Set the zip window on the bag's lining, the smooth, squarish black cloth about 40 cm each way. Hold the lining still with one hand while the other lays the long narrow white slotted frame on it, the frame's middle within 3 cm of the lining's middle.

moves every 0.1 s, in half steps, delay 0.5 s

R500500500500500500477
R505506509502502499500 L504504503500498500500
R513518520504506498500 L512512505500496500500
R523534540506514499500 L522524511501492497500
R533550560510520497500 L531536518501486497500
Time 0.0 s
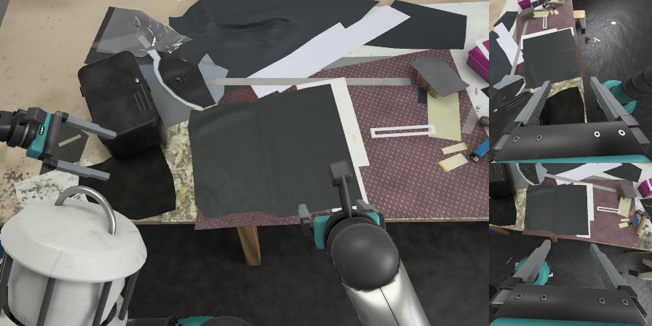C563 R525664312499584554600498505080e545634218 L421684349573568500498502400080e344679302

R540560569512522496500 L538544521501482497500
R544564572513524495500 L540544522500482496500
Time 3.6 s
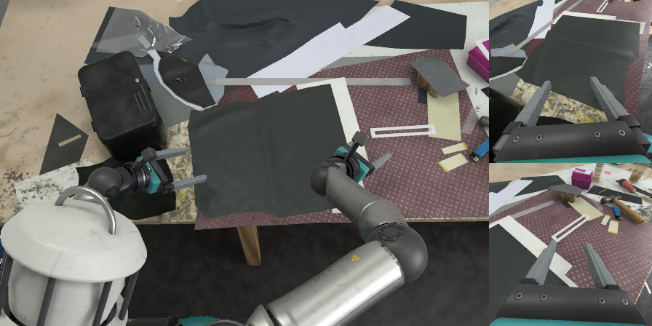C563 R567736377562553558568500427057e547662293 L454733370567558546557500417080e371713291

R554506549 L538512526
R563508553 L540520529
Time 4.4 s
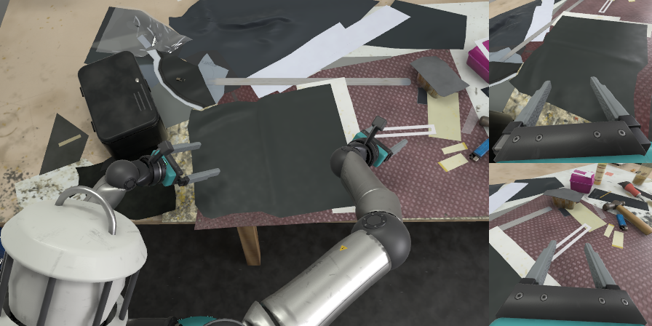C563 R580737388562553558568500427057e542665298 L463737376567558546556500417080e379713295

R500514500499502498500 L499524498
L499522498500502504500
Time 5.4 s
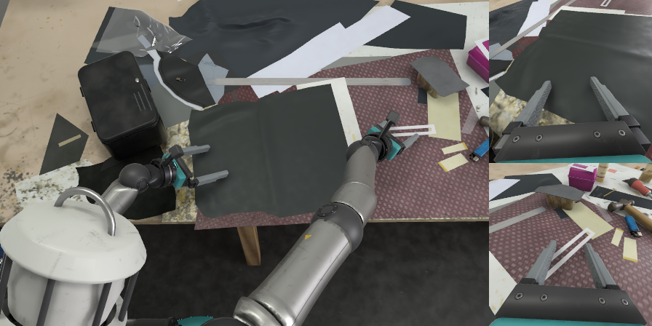C563 R589745395562553558568500427057e528679308 L466746378569557546556499417080e385714296

hold
L499510498
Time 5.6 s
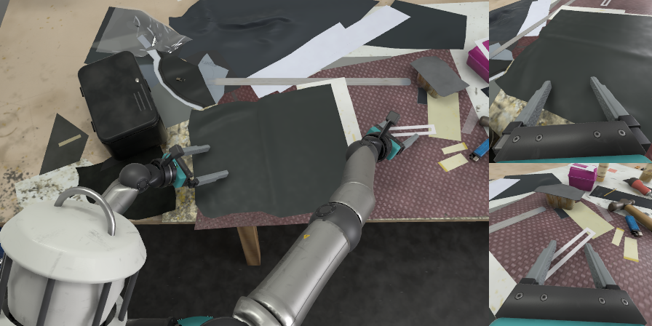C563 R589746395563553558568500426057e527679308 L466746378569557545556499417080e385714296

R501504502
R501506502
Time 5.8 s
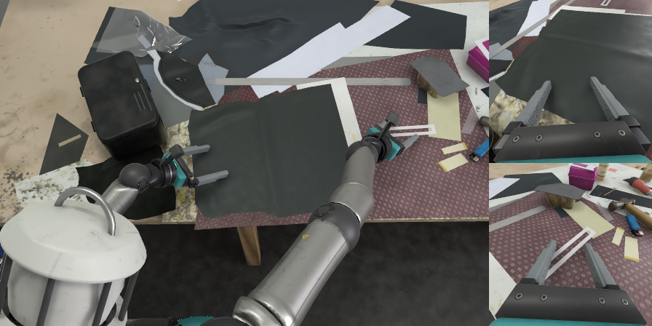C563 R589746395562553558568500426057e527680308 L466746378569557546556499417080e385714296

R498506501
R500504500
L499508498
hold
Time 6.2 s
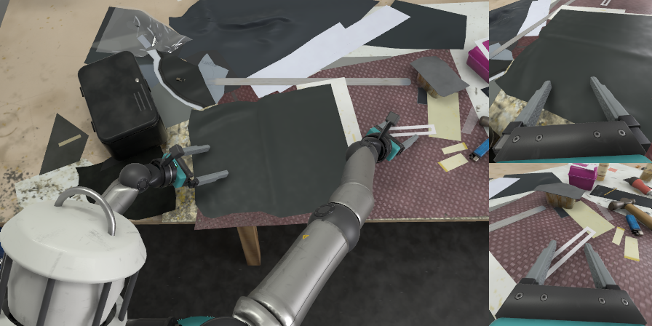C563 R589746395563553558568500426057e527680308 L466746378568557546556499417080e385714296

hold
R500504500
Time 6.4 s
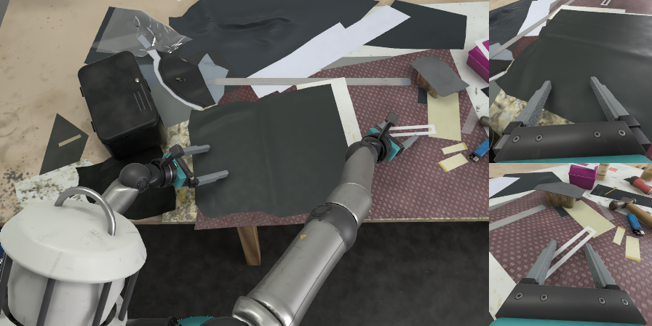C563 R589747395563553558568500427057e526681309 L466746378568557546556500417080e385714296

hold
R500506500
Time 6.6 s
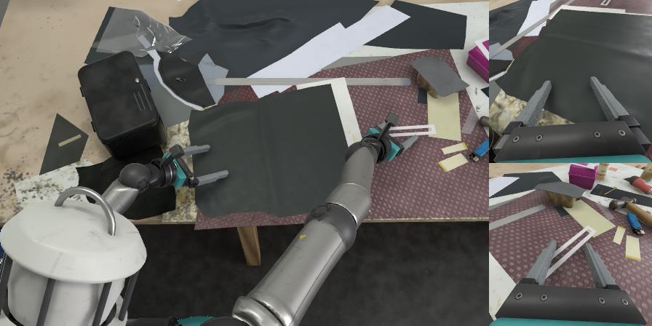C563 R589747395563553558568500426057e526681309 L466746378568557546556500417080e385714296

hold
hold
L499510498
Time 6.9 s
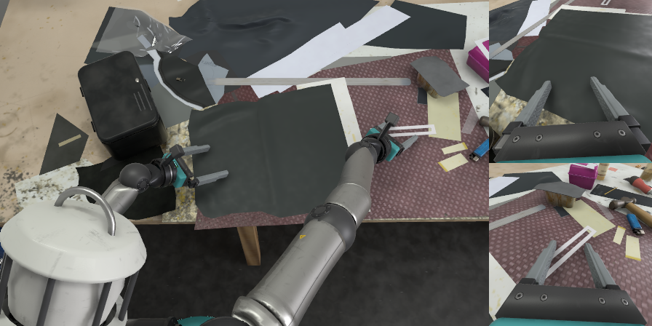C563 R589747395563553558568500426057e526681309 L466746378568557546556500417080e385714296

hold
hold
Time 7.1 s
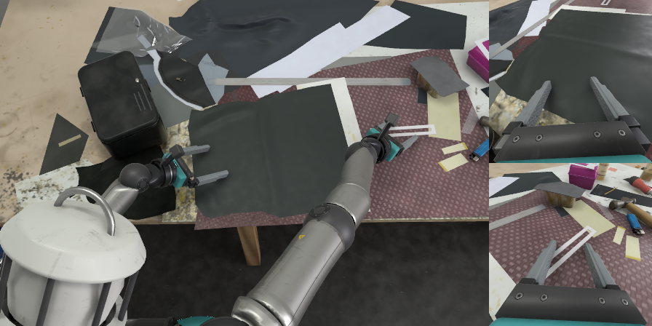C563 R589747395563552558568500426057e525682309 L466746378568557546556500417080e385714296

R500508500499500503460
R500508500499500503460
R497508504501498502460
R494508505501498502460
R492508506501498502490
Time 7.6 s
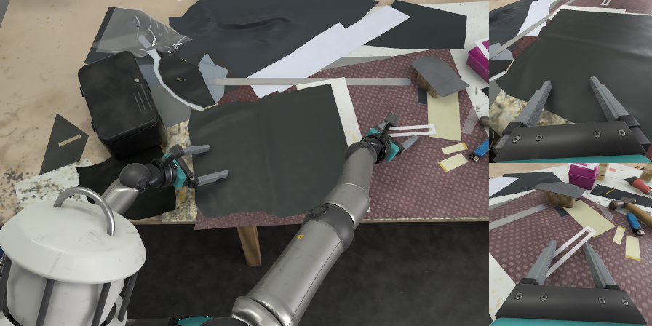C563 R589747395563552558568500426057e525682309 L466746378568557546556500417080e385714296

R492508506499498503490
R494508505499498503490
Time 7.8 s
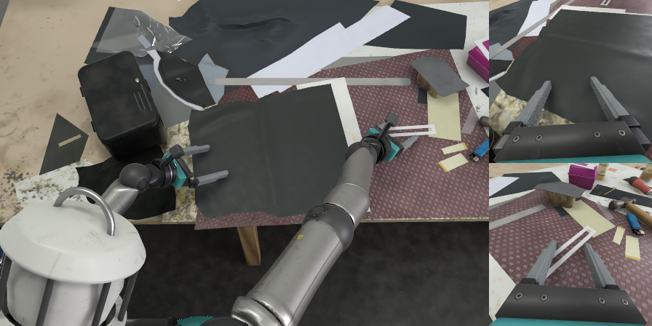C563 R590747395563552557567499426052e525682309 L466746378568557546556500417080e385714296

R494508505502496504490
R493508504501496502494
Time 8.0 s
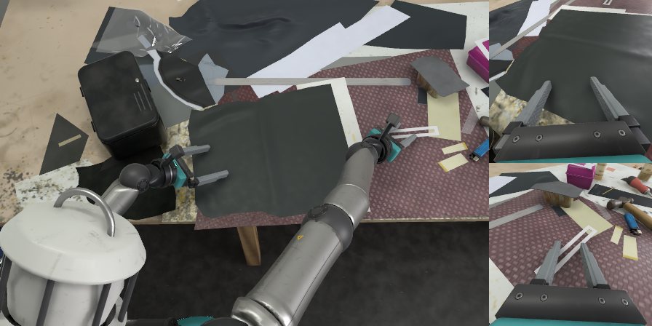C563 R590747394564552557567499426035e524683309 L466746378568557546556500417079e385714296

R495506503499498503494
R492494506
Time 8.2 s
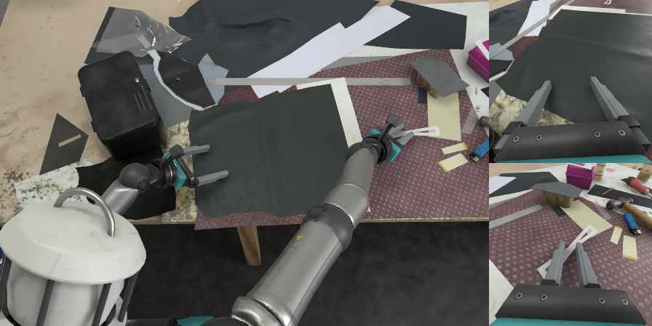C563 R590747395564552557567499426022e524683309 L466746378568557546556500417079e385714296

R492476506
R494442501
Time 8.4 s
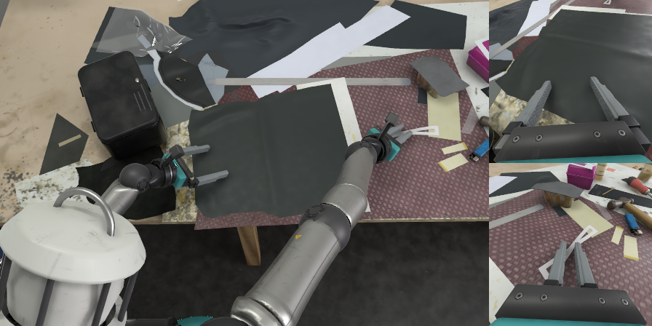C563 R590747395564552556567499425013e523683309 L466746378568557546556500417080e385714296

R488422499 L499508498
R486430498
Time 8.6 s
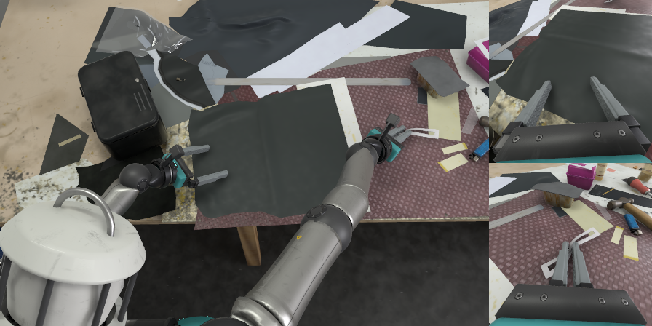C563 R590747395564552557567499426008e525682309 L466746378568557546556500417080e385714296

R484454499
R489478501
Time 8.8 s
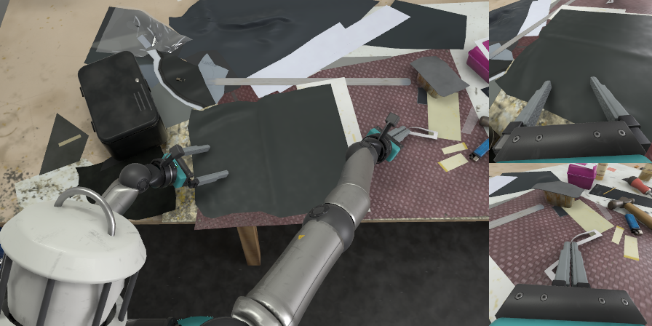C563 R589747395563553557568499426003e526681309 L466746378568557546556500417080e385714296

hold
R503502501502500499500
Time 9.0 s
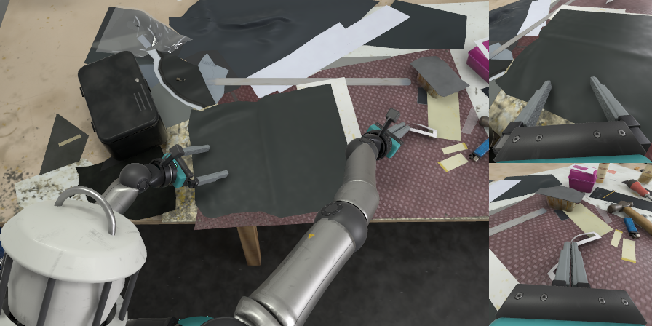C563 R589744395563553557568499426003e531674307 L466746378568557546556500417080e385714296

hold
R500502500
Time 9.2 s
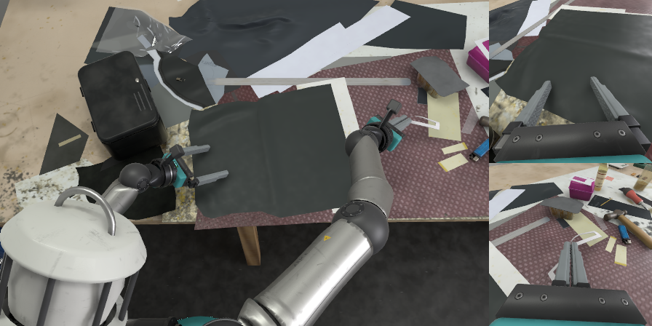C563 R587733395563553557567500426003e537667304 L466746378568557546556500417080e385714296

hold
R500500500
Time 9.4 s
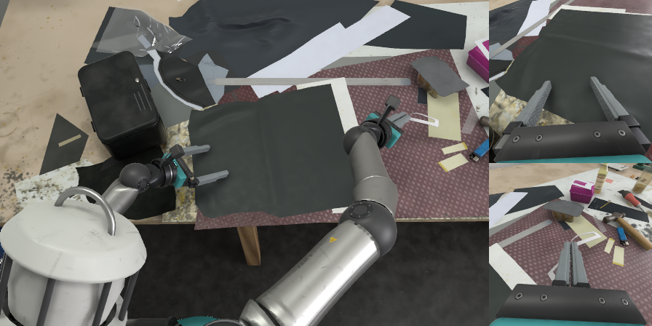C563 R585731395562553557568500426003e538665303 L466746378568557546556500417080e385714296

R498500501
R481500498498498501500
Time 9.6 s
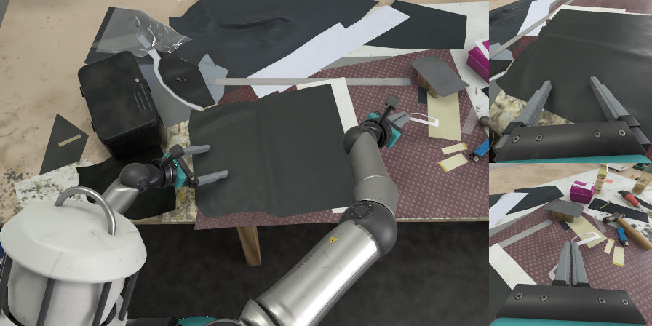C563 R586731395563553557568500426003e538665303 L466746378568557546556500417080e385714296

R460498496498494501500
R429496493498490501500e514478488
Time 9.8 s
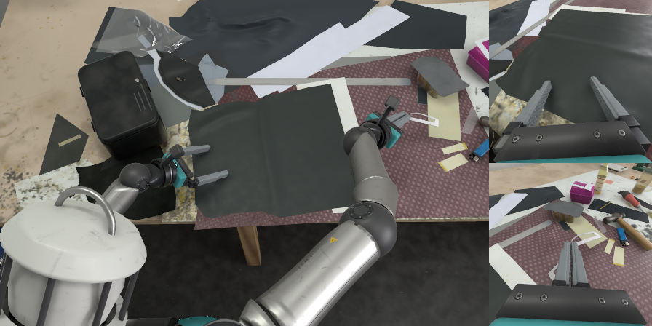C563 R586731395563553558568500426003e538665303 L466746378568557546556500417080e385714296

R406496492498488501500e512478489
R393496489496486502500e511482490
R391494488497486504500e506486495
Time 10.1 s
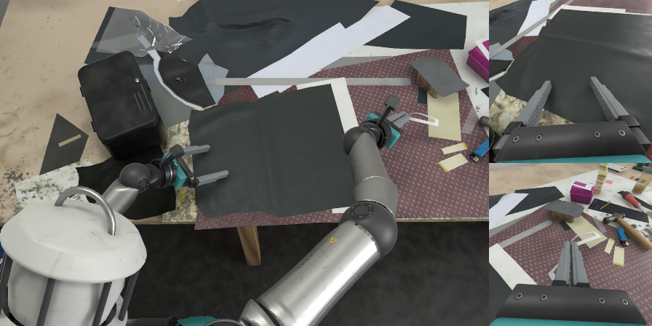C563 R585731395563553557568500426003e538665303 L466746378568557546556500417080e385714296

R391494488497486504500e502490499
R390496491496484502500e495490507
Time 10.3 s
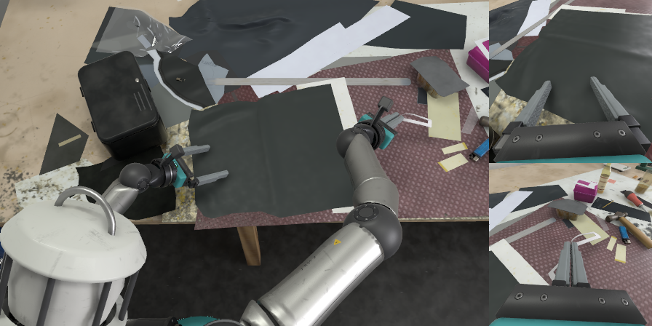C563 R581731394561553558569500428003e540664302 L466746378568557546556500417080e385714296

R392500490496484502500e489494514
R391500488498486501500e485494519
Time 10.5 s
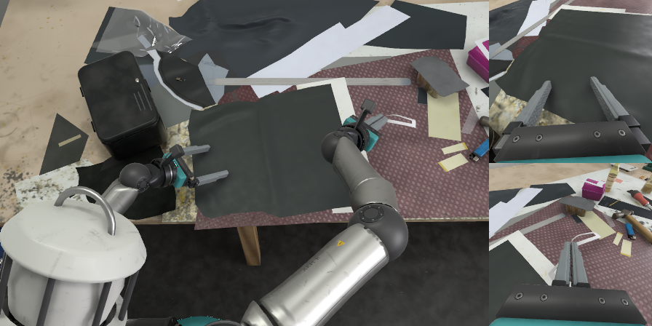C563 R568730393558554561573499432003e541661301 L466746378568557546556500417080e385714296

R393502487496486502500
R390500491497486504500
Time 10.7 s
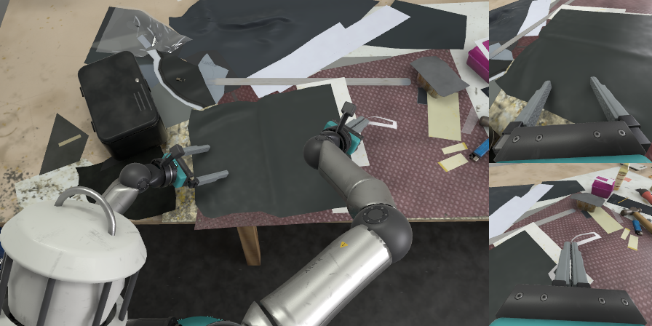C563 R557729392554555564577500436003e542660300 L466746378568557546556500417080e385714296

R391508488497486504500
R393514487496486502500e464508534
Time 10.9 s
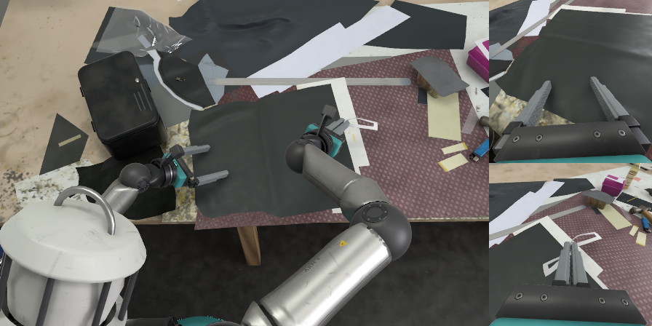C563 R545729391549557566580499440002e541659300 L466746378568557546556500417080e385714296

R400524488496486502500e461514533
R412536491498488501500e458520533
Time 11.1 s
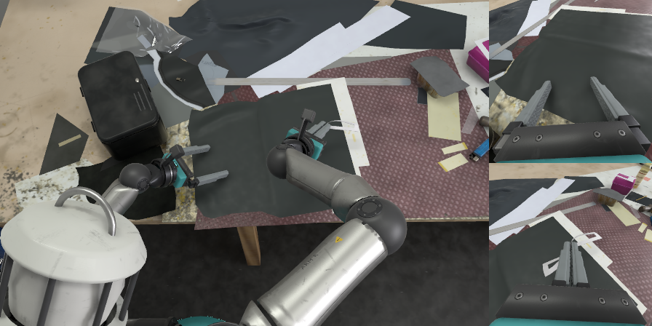C563 R533729389546557568583499445002e540658302 L466746378568557546556500417080e385714296

R437548492499494503500
R461552495 L497510499
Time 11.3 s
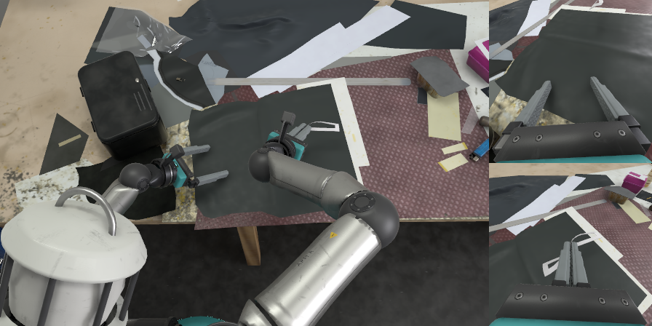C563 R521729388542559570586500449002e538659305 L466746378568557546556500417080e385714296

R481550498
R491544500 L497508499
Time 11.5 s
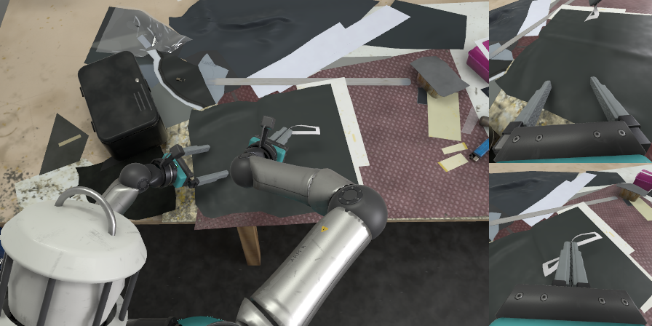C563 R510731387538560571589499454002e534660308 L466746378568557546556500417080e385714296

R498530501
R500518500
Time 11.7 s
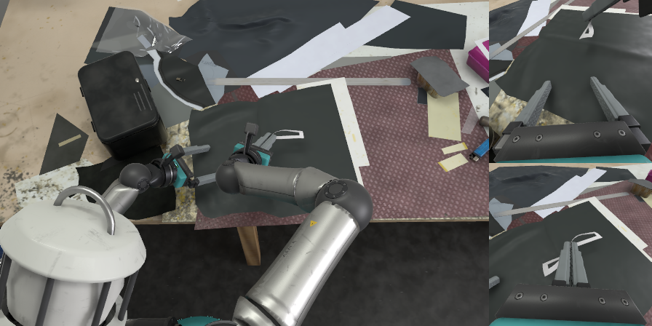C563 R501735386534560572590500457002e529662312 L466746378568557546556500417079e385714296

R500508500
hold
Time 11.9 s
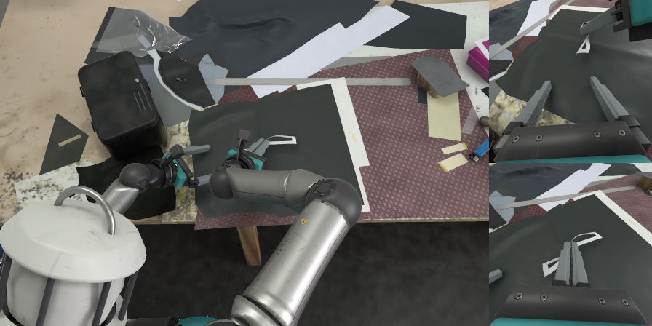C563 R498739385534560572590500457002e526665314 L466746378568557546556500417080e385714296

hold
R500500500500500500540
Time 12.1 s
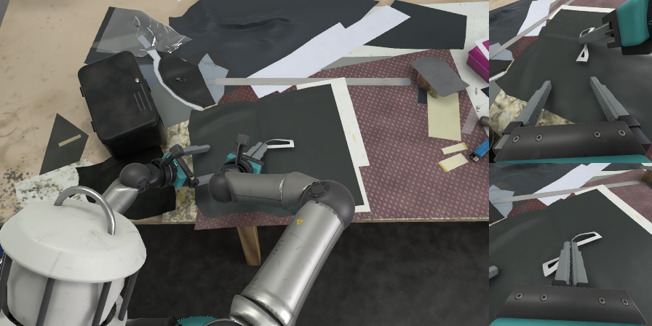C563 R497745385534560572590500457002e524669315 L466746378568557546556500417080e385714296

R500498500500500500540
R501496502500500500540
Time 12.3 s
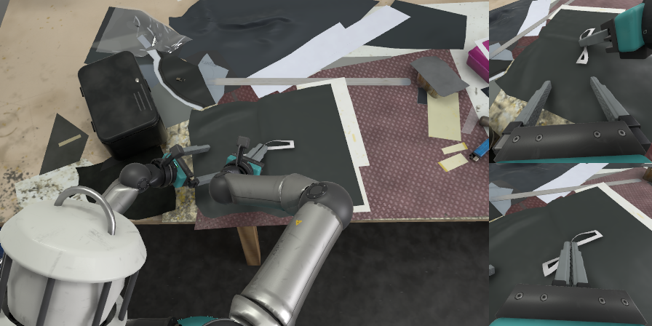C563 R497746385534560572590500457002e523670315 L466746378568557546556500417080e385714296

R501496502500500500540
R500498500500500500540
R500494500500500500540
